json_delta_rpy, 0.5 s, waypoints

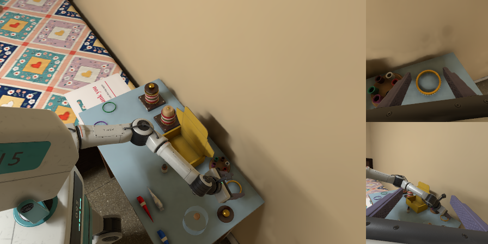R 394 -165 1126, 36 93 -7, 93 -36 0, 128. L 719 115 806, 72 17 -68, 23 -97 0, 86. Base. Camera 346 -260 1871, 16 56 -81, 98 -18 7

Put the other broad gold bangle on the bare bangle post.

{"right": {"position": {"x": 0.1, "y": 0.0, "z": 0.0}}, "left": {"position": {"x": -1.0, "y": 0.6, "z": -27.9}, "rotation": {"roll": 0.0, "pitch": 0.1, "yaw": 0.0}}}
